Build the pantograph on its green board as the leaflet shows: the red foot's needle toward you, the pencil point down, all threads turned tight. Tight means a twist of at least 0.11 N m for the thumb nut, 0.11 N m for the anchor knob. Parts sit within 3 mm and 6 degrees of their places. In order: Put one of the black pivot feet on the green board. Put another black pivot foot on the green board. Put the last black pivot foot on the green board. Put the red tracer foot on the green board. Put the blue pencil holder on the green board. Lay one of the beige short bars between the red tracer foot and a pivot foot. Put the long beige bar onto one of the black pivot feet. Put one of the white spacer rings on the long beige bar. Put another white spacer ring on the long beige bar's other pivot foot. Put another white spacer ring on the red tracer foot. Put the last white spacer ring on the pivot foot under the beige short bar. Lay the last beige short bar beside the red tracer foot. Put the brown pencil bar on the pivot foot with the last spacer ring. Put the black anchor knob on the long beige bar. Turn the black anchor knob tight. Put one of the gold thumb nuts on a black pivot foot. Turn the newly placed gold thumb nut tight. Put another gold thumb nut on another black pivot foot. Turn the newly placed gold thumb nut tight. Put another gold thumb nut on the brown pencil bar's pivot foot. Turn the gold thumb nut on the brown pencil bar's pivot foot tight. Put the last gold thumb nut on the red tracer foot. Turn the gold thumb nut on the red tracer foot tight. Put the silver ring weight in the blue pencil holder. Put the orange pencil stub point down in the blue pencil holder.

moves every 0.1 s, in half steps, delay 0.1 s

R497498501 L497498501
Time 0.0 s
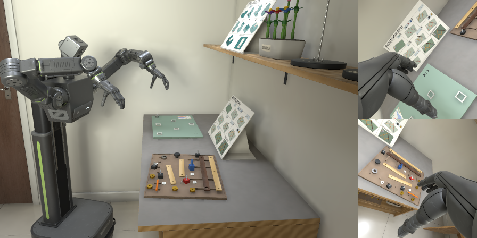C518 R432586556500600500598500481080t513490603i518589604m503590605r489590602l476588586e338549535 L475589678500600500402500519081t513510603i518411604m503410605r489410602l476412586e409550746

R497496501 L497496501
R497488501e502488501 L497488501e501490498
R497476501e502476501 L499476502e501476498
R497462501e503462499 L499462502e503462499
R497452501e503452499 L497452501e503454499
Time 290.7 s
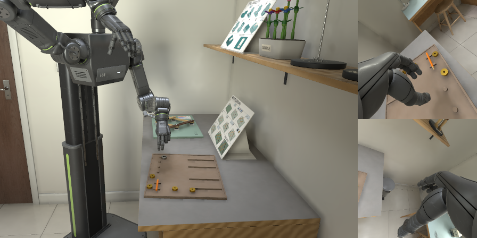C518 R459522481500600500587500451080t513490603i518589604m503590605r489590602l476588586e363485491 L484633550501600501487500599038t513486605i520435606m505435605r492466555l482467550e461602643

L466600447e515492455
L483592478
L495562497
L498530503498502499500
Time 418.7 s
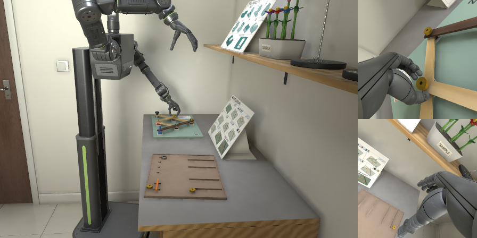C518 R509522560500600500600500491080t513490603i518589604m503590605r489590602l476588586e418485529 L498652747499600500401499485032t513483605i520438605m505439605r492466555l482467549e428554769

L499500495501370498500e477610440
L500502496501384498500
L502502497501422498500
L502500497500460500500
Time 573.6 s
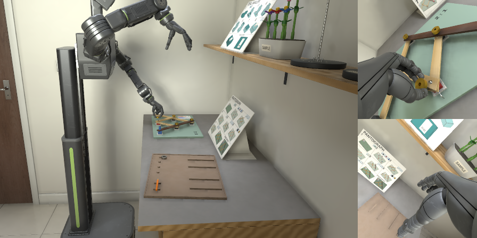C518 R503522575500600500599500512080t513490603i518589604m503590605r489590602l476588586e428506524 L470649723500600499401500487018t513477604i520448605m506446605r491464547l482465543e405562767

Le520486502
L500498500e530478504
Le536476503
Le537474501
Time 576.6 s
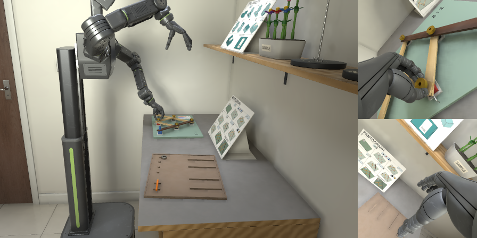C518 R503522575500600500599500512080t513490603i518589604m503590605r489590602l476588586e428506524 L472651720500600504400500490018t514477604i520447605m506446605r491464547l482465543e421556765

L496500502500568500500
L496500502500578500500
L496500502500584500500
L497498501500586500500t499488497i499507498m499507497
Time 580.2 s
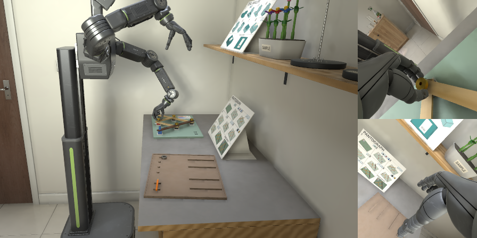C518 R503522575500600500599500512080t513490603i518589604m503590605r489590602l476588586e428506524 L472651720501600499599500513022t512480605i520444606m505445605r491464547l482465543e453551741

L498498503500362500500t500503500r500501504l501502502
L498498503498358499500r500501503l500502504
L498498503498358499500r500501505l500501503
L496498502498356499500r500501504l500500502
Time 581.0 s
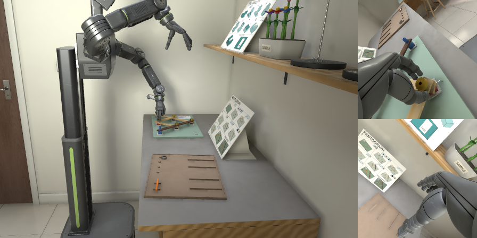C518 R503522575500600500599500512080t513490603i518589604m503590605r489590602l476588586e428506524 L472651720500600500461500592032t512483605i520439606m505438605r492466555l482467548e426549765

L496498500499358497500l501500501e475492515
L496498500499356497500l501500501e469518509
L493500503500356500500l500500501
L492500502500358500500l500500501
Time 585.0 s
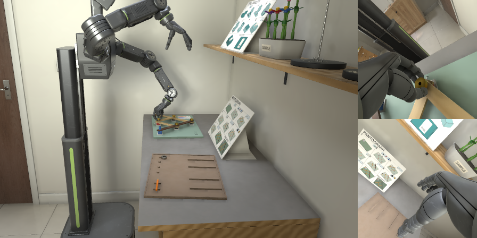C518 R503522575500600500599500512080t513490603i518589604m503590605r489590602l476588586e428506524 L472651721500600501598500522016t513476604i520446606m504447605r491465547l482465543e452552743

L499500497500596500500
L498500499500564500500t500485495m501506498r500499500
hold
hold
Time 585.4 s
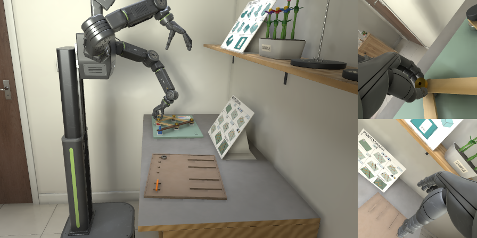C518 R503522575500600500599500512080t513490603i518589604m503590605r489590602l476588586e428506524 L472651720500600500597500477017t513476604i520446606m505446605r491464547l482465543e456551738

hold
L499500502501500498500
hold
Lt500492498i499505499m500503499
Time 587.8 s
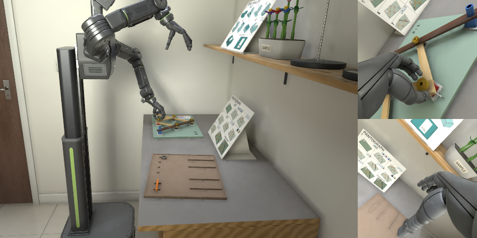C518 R503522575500600500599500512080t513490603i518589604m503590605r489590602l476588586e428506524 L472651720500600500401500516032t513483604i520438605m505439605r492466555l482467549e423550767

L497502498501382498500
L498502496501408498500e527544467
L498500496501446498500
hold
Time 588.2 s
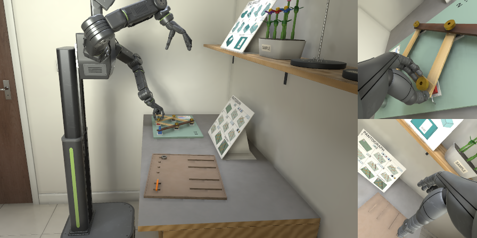C518 R503522575500600500599500512080t513490603i518589604m503590605r489590602l476588586e428506524 L472652720500600500412500452032t513483604i520438605m505439605r492467555l482467550e425559762

hold
hold
R496498502
Lt500495500i500504500m500505500
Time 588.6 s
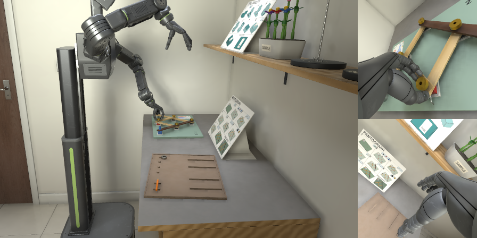C518 R503522575500600500599500512080t513490603i518589604m503590605r489590602l476588586e428506524 L472651720501600500415501447032t513483604i520438605m505439605r492467555l482467550e426560761

L500500500
L500500500500502500500t500495500i500504500m500505500
Lt500496500i500504500m500505500
Lt500496500i500504500m500505500
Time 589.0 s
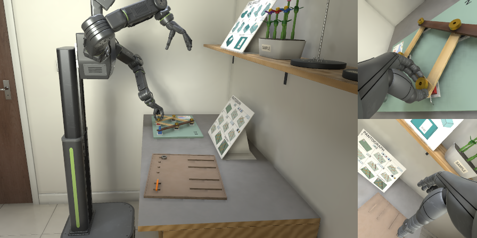C518 R503522575500600500599500512080t513490603i518589604m503590605r489590602l476588586e428506524 L472652720500600501415501448022t513478605i520443605m505444605r492467555l482467550e426560761

Lt500501500i500504500m500503500
Li499504500m500500499
L497500501500502500500t500494498i499501499m500503498
L497500501500518500500t501486497i499502499m500506498r500500498l500500498
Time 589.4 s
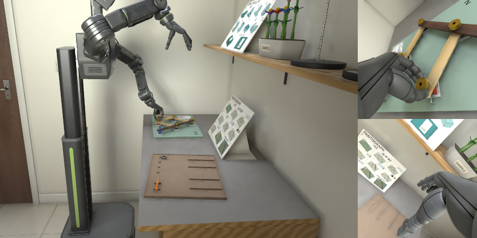C518 R503522575500600500599500512080t513490603i518589604m503590605r489590602l476588586e428506524 L472651720500600501414501448021t513479605i520446605m505446605r492467555l482467550e426560761

L497500501500544500500
L497500501500574500500t500489497i499504499r500500497
L496500502500598500500i499505499l501500498e479458527
L496500502500610500500t500489497i499506499m500507498r500500498
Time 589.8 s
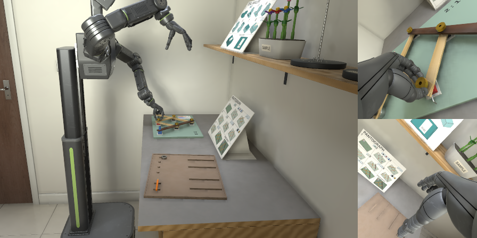C518 R503522575500600500599500512080t513490603i518589604m503590605r489590602l476588586e428506524 L472652720500600501403500476018t513476604i520445605m505446606r492467553l482467548e423558763

L497500501500616500500t500487496i499506498m500507497r500500498l501500498
L497500501499618502500t500486496i499507498m500508497r500500498l500500498
L497500501499618502500r500500498
L499500502499618502500r500500498l500500498
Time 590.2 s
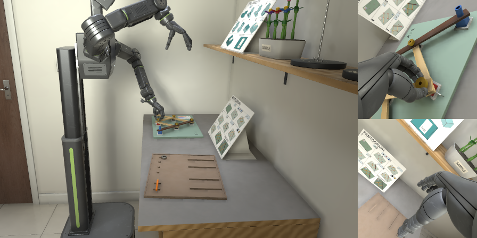C518 R503522575500600500599500512080t513490603i518589604m503590605r489590602l476588586e428506524 L472652720500600500415500553017t513476604i520445605m506447605r492467550l482467545e422549767

L499500502500618500500r500499498l500499498e537492485
L497500501500618500500
L497500501501616503500
L497500501501616503500
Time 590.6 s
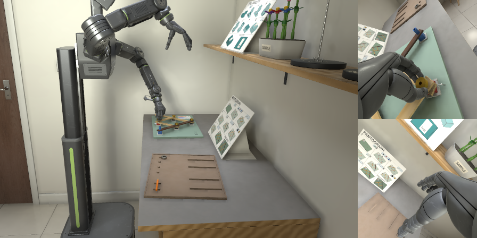C518 R503522575500600500599500512080t513490603i518589604m503590605r489590602l476588586e428506524 L472652720501600500464500593017t513476604i520445605m506447605r492466548l482466543e427548765

L497500501501616503500t499486496m499507497r500499499l500499499
L498500499500616500500
L500500500500616500500e563522442
L500500500502618501500
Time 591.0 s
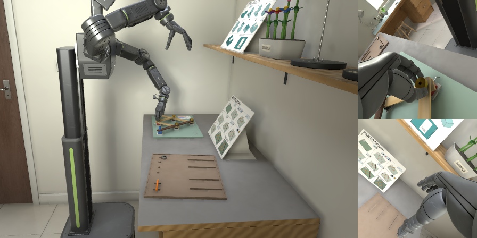C518 R503522575500600500599500512080t513490603i518589604m503590605r489590602l476588586e428506524 L472652720501600500535500594017t513476604i520445605m505447605r492465548l482465543e437550758

L497500501502618501500r499499499
L498500499502616501500
L498500499502616501500
L498500499502616501500
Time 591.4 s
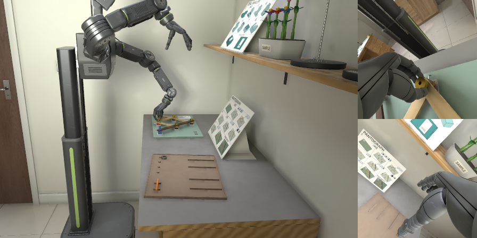C518 R503522575500600500599500512080t513490603i518589604m503590605r489590602l476588586e428506524 L472652720500600500588500547017t513476604i520445605m504447605r491464547l482465542e448553747

L498500499502618501500
L498500499500614500500
L498500499500606500500
L498500499500580500500e524484468
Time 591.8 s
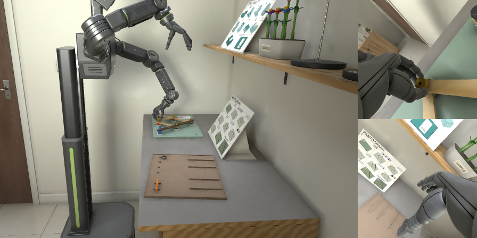C518 R503522575500600500599500512080t513490603i518589604m503590605r489590602l476588586e428506524 L472652720499600500595500470017t513476604i520445605m504447605r491464547l482465542e456551737

L497500501501546498500
L497500501t499491498i500504499m501505499r500499500
hold
hold
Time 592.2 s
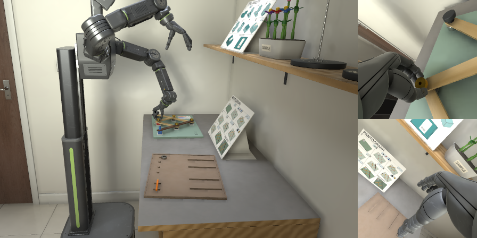C518 R503522575500600500599500512080t513490603i518589604m503590605r489590602l476588586e428506524 L472652720500600500587500451018t512476604i520445605m505447606r491464547l482465542e458549735

Lt499490497m500506498
Lt500495499i500502500m500503499
Lt501500500i499500500m499500500
L499500502500482500500t500501500i500499500m500499500
L499498502500450500500t500502500i500498500m500498500
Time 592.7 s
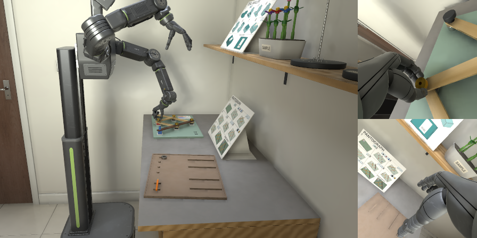C518 R503522575500600500599500512080t513490603i518589604m503590605r489590602l476588586e428506524 L472652720500600500587500451019t512477605i521445605m505446606r491464547l482465542e458549735

L499496502500416500500t500502500i500498500m500498500
L499496502500388500500t500503500i500497500m500497500
L498498503498374499500t500505500i500496500m500494500r500502502l500501503
L496498502498368499500m500495499r500501503
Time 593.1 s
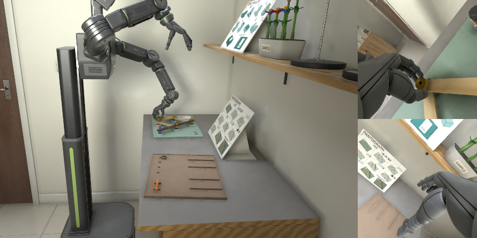C518 R503522575500600500599500512080t513490603i518589604m503590605r489590602l476588586e428506524 L472651720500600501600500492024t512479605i520442605m505443606r491464547l482465542e455551739

L496498502498366499500t501502500r500502505l500502505
L498498503498366499500r500500504l500501503e441498567
L498498503498366499500r500500502
L497498501498366499500r500500502l501500501
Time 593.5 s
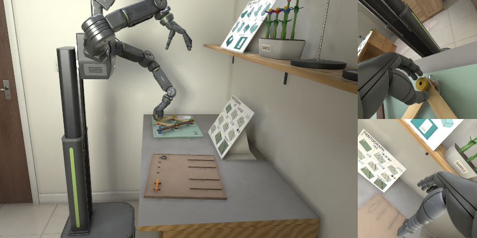C518 R503522575500600500599500512080t513490603i518589604m503590605r489590602l476588586e428506524 L472651720500600501573500568031t513483605i520439605m505438605r491466552l481467547e445553750

L497498501498366499500l501500501
L496498502498366499500r500500502l501500501
L496498502498366499500l500500501
L495498501499366497500r500500501l500500502
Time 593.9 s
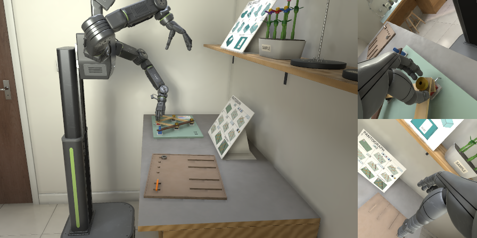C518 R503522575500600500599500512080t513490603i518589604m503590605r489590602l476588586e428506524 L472651720499600501490499599031t513483605i520439605m505438605r491466554l482467548e429549764

L496498500501364498500
L497498498499364497500r500501501e484488511
L497498498499366497500e474514508
L494500499500366500500
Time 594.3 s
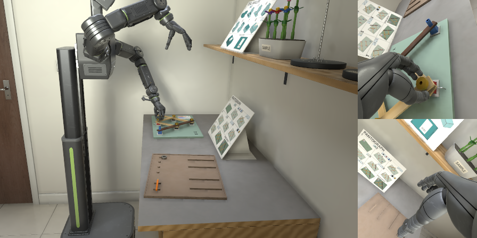C518 R503522575500600500599500512080t513490603i518589604m503590605r489590602l476588586e428506524 L472651720500600500426500567031t513483605i520439605m505438605r491466555l482467550e425547766

L493500500502366501500
L493500500502366501500
L496500500501372498500
L497500498501380498500e532556458
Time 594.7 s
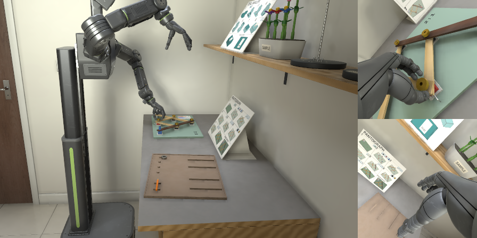C518 R503522575500600500599500512080t513490603i518589604m503590605r489590602l476588586e428506524 L472651720499600500400499490031t513483605i520439605m505438605r491466555l482467550e423554765

L498500496501408498500
L498500496503446499500
hold
hold
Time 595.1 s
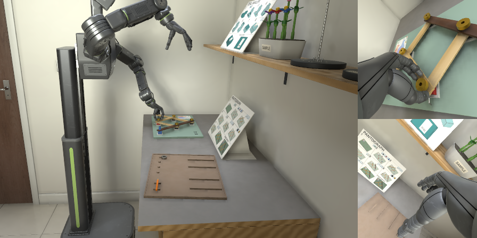C518 R504522575500600500599500512080t513490603i518589604m503590605r489590602l476588586e428506524 L472652720500600500424500435031t513483605i520439605m505438605r491466555l482467550e427562759

L497498501500500500500
hold
Lt500495500i499505500m500505500
hold
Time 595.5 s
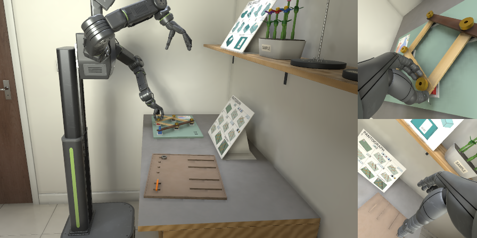C518 R503522575500600500599500512080t513490603i518589604m503590605r489590602l476588586e428506524 L472652720500600500424500434031t513483605i520439605m505438605r491466555l482467550e427562759

L498500499500502500500t500495500i500505500m500505500
Lt500495500i500505500m500505500
Lt499500500i500505500m500505500
Lt500501500i500503500m500505500
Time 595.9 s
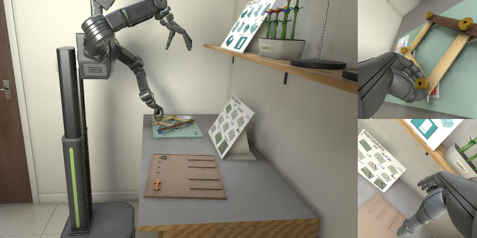C518 R503522575500600500599500512080t513490603i518589604m503590605r489590602l476588586e428506524 L472652720500600500424500435020t513478605i520445606m505445605r491466555l482467550e427562759

Lt500495498i500502499m500501499
L497500501500502500500t501488497i499503499m500502499r500500498l501500498
L497500501500518500500t502482495i499506498m500504498
L497500501500546500500i499507498m500506498r500500497
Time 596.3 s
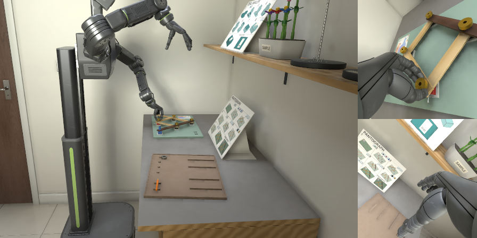C518 R503522575500600500599500512080t513490603i518589604m503590605r489590602l476588586e428506524 L472652720500600500424500435019t513477604i520446605m505446605r491466555l482467550e427562759

L497500501500578500500t501485496i499508498m500507497l501500498e481464528
L496500502500602500500t500486496r500500498
L496500502500616500500r500500498l500500498
L496500502500622500500r500500498l500500498e482452526
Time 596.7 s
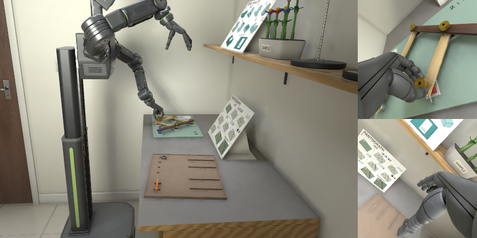C518 R503522575500600500599500512080t513490603i518589604m503590605r489590602l476588586e428506524 L472652720500600501405500470017t514476604i520446605m505446605r492466552l483467547e424557763

L496500502498622499500
L498500503497622501500r500500498l500500498
L498500503499624502500
L499500502500624500500
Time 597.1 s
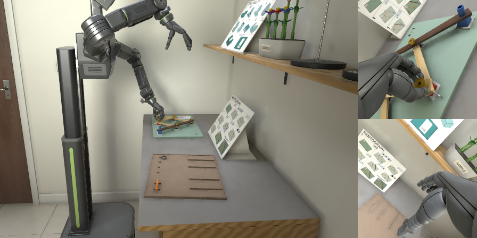C518 R503522575500600500599500512080t513490603i518589604m503590605r489590602l476588586e428506524 L472652720500600500414500551017t514476604i520447605m505446605r492467550l482467545e423549767

L499500502500624500500r500499499l500499499
L499500502500622500500e546506474
L499500502499622502500
L500500500501624503500
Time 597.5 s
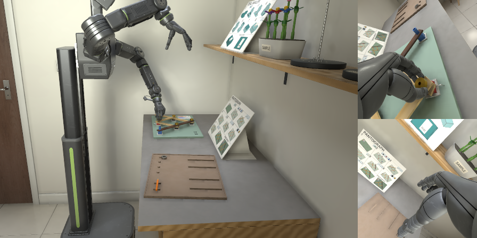C518 R503522575500600500599500512080t513490603i518589604m503590605r489590602l476588586e428506524 L472652720501600500464500593017t514476604i520447605m505446605r492466548l482466544e428548764

L500500500502624501500t499486496r500499499l500499499
L500500500502624501500e566522439
L500500500500622500500
L500500500500622500500
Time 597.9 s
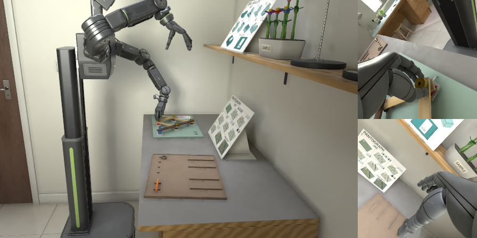C518 R503522575500600500599500512080t513490603i518589604m503590605r489590602l476588586e428506524 L472652720500600500538500592017t513476604i520447605m505446605r492465548l482465543e439551756

L500500500502622501500r499499499
L499500497502624501500
L499500497502624501500
L499500497502624501500
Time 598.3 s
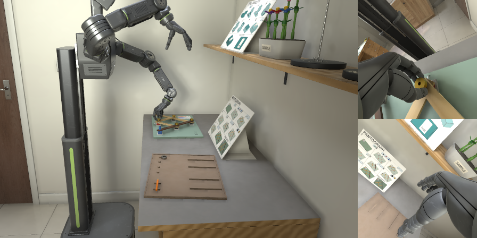C518 R503522575500600500599500512080t513490603i518589604m503590605r489590602l476588586e428506524 L472652720500600500595500532017t513476604i520447605m505446605r491464547l481465543e452553743

L498500499500618500500
L498500499500610500500
L498500499500586500500
L498500499501550498500
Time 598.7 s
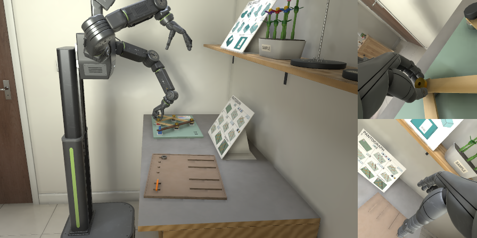C518 R503522575500600500599500512080t513490603i518589604m503590605r489590602l476588586e428506524 L472652720500600500593500463017t513476604i520447605m505446605r491464547l481465543e457550736

hold
hold
hold
hold
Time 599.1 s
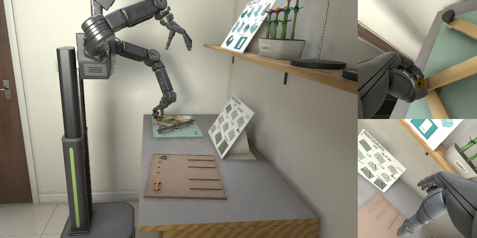C518 R503522575500600500599500512080t513490603i518589604m503590605r489590602l476588586e428506524 L472652720500600500587500450017t513476604i520447605m505446605r491464547l481465543e458549735

Lt500493498i499504499m500503499
L497500501500494500500t500501500i500501500m500501500
L497498501500468500500i500499500m500499500
L497496501500436500500t500501500i500498500m500498500
L499496502500404500500t500501500i500497500m500497500e478512529
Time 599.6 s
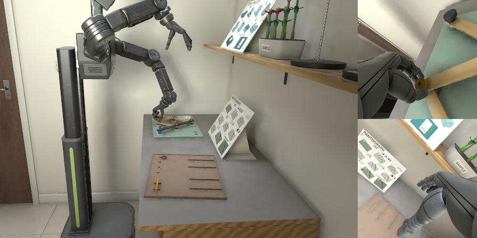C518 R503522575500600500599500512080t513490603i518589604m503590605r489590602l476588586e428506524 L472652720500600500590500455020t512478605i520446606m505445605r491464547l481465543e457550736

L499496502500382500500t500502500i500497500m500497500
L498498503500372500500t500505500i500494500m500495500r500501503l500501503
L498498503498370499500t500504500
L498500503498370499500m500498500r500501506l501501505
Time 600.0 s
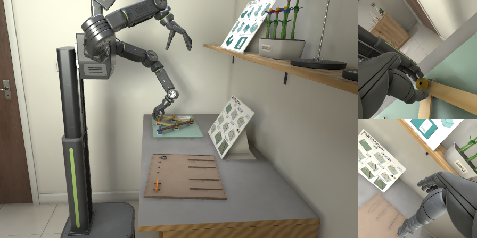C518 R503522575500600500599500512080t513490603i518589604m503590605r489590602l476588586e428506524 L472651720500600501598500520026t512480604i520442606m505441605r491464547l481465543e452552742

L499498502498368499500
L496498502498368499500l500500502e431492568
L496498502498368499500r500500502l500500501
L496498502498368499500l500500501
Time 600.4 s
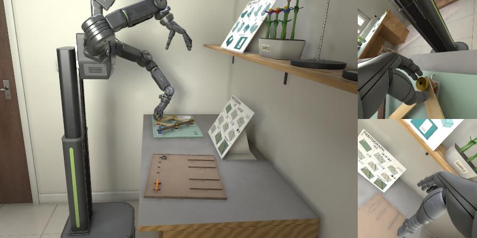C518 R503522575500600500599500512080t513490603i518589604m503590605r489590602l476588586e428506524 L472651720500600501553499585031t512483604i520439606m505439605r491465553l482466548e441552754

L497498501498368499500
L497498501498368499500r500500501
L495500501498370499500l501500501
L496498500499370497500
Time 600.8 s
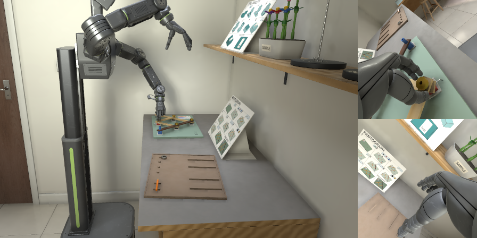C518 R503522575500600500599500512080t513490603i518589604m503590605r489590602l476588586e428506524 L472651720499600501475499597031t512483604i520439606m505439605r491466554l482466549e428549764

L497498498499370497500r500501501e485492510
L497498498501368498500l500501501e475518506
L493500500502368501500
L490500501502368501500
